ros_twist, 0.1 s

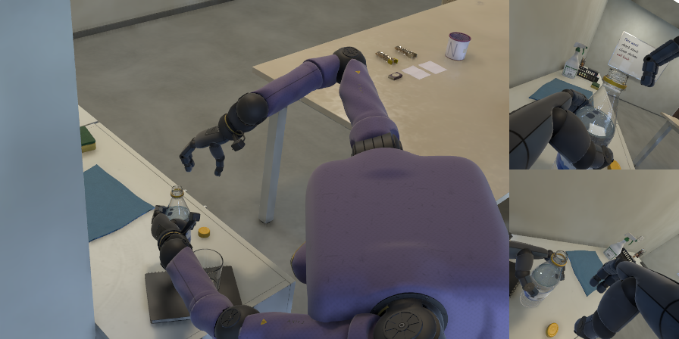R 468 -373 223, 2 -1 -100, 98 -19 2, 53, tips 17 6 105, 26 74 106, 7 74 106. L 513 -301 118, -37 -83 -42, -91 41 -2, 48, tips 17 -7 105, 26 -71 107, 7 -71 107. Camera 350 945 1144, 0 -82 -57, -100 -5 8

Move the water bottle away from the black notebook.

right_twist: {linear: {x: 0.035, y: 0.063, z: 0.056}, angular: {x: 0.00, y: -0.03, z: -0.72}}
right_gripper: {position: 0.053}
right_thumb: {thumb_x: 0.000, thumb_y: 0.000, thumb_z: 0.000}
right_index: {index_x: 0.000, index_y: 0.000, index_z: 0.000}
right_middle: {middle_x: 0.000, middle_y: 0.000, middle_z: 0.000}
left_twist: {linear: {x: 0.000, y: 0.000, z: 0.000}, angular: {x: 0.00, y: 0.00, z: 0.00}}
left_gripper: {position: 0.033}
left_thumb: {thumb_x: 0.000, thumb_y: 0.000, thumb_z: 0.000}
left_index: {index_x: 0.000, index_y: 0.000, index_z: 0.000}
left_middle: {middle_x: 0.000, middle_y: 0.000, middle_z: 0.000}
